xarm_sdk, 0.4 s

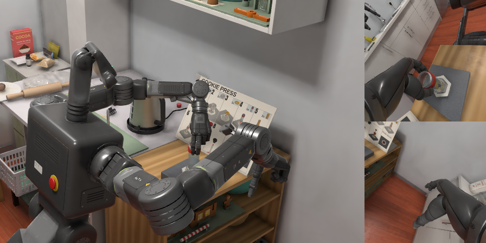R 370 -468 330, 0 0 -100, 100 0 0, 96, tips 15 -12 123, 23 106 124, 6 106 125, -10 40 66, -21 39 60. L 549 12 151, -1 -1 -100, 61 79 -1, 43, tips 16 -17 124, 24 -75 125, 6 -75 125, -10 -43 56, -22 -42 50. Base. Camera -555 -1137 1114, 59 66 -47, 76 -65 4
right.set_servo_cartesian([370.4, -468.1, 329.6, -179.9, -0.1, 90.0])
right.set_gripper_position(850)
right.move_thumb(15.1, -12.3, 123.0)
right.move_index(23.3, 105.5, 124.3)
right.move_middle(6.1, 106.3, 125.3)
right.move_ring(-9.7, 39.9, 66.3)
right.move_little(-21.5, 39.0, 59.9)
left.set_servo_cartesian([549.3, 12.5, 150.8, -179.3, -0.4, 142.1])
left.set_gripper_position(382)
left.move_thumb(16.0, -16.8, 124.4)
left.move_index(23.9, -75.2, 125.4)
left.move_middle(6.4, -74.7, 125.3)
left.move_ring(-10.0, -43.3, 56.0)
left.move_little(-22.1, -42.1, 50.4)
base.move(0.0, 0.0, 0.0)

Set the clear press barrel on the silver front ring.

right.set_servo_cartesian([370.4, -468.3, 329.6, -179.9, -0.1, 90.0])
right.move_thumb(14.9, -12.0, 123.1)
right.move_index(22.6, 105.6, 124.3)
right.move_middle(5.4, 106.3, 125.3)
right.move_ring(-9.8, 39.9, 66.1)
right.move_little(-21.3, 39.0, 59.9)
left.set_servo_cartesian([547.2, 12.1, 150.6, -179.0, -0.8, 119.9])
left.set_gripper_position(254)
left.move_thumb(17.3, -46.1, 116.8)
left.move_index(22.6, -59.8, 122.4)
left.move_middle(6.2, -61.4, 121.3)
left.move_ring(-10.2, -43.1, 55.9)
left.move_little(-21.4, -41.2, 50.8)
base.move(-0.1, 0.1, 0.0)
